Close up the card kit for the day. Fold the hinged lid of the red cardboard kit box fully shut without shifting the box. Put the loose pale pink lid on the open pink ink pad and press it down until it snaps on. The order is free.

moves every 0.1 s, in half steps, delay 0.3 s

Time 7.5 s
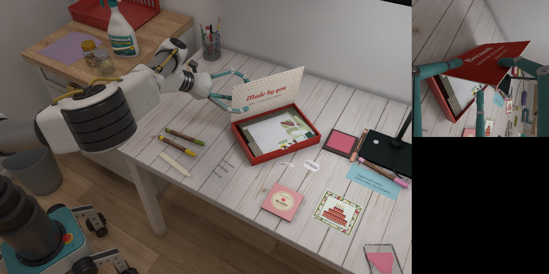C548 R519686452577557530563444445073t500457700i537521700m463521700e450604352

R519530446533524511500e495508468
R519532449533526511500e497510473
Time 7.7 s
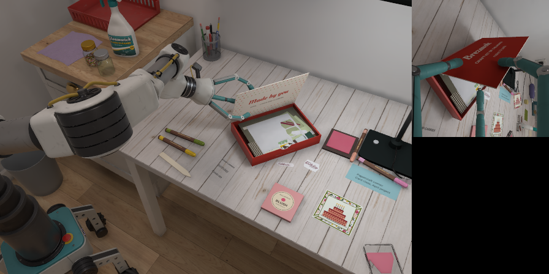C548 R521687446577557530560453435073t500457700i537521700m463521700e449602348

R516536456530524512500e499518474
R514534462528522511500e502518485
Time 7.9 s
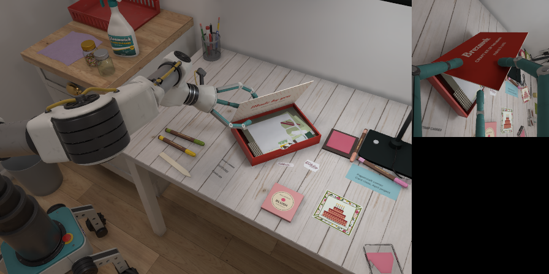C548 R522689441577557530557462427073t500457700i537521700m463521700e448603345

R511534467525518509500e501514489
R510532474523518508500e502516492
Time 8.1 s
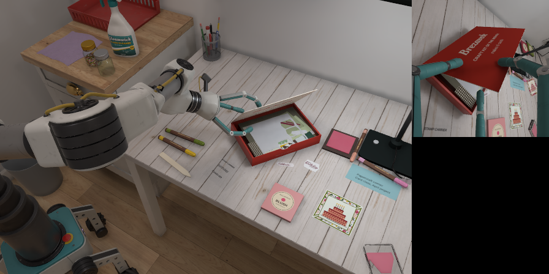C548 R524692437577557530552471420073t500457700i537521700m463521700e448603342

R508534477523516508500e504516497
R507534479521516507500e503512502
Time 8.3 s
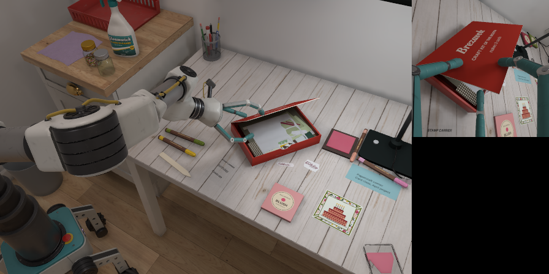C548 R526696434577557529548480415073t500457700i537521700m463521700e448605341

R505530482519514506500e504510505
R502522488515512506500e503508504
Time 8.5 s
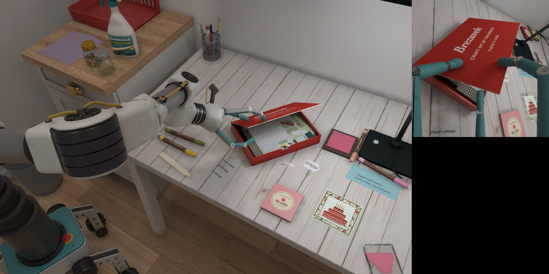C548 R527698432577557530544487411073t500457700i537521700m463521700e448605340

R499514490510508503500e503506504
R498508495e503506504
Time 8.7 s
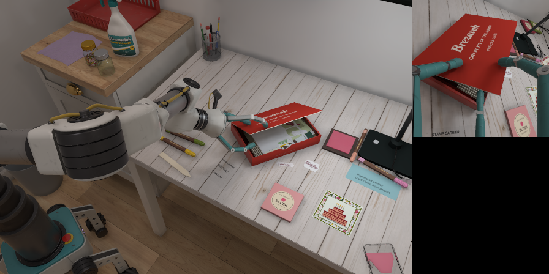C548 R528702430577557530540494409073t500457700i537521700m463521700e448606340

Re503504504
hold
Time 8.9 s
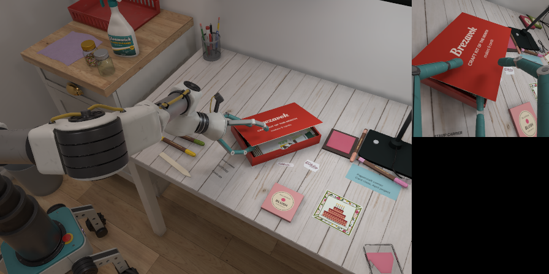C548 R528704429577557530537499407073t500457700i537521700m463521700e448607340

hold
hold
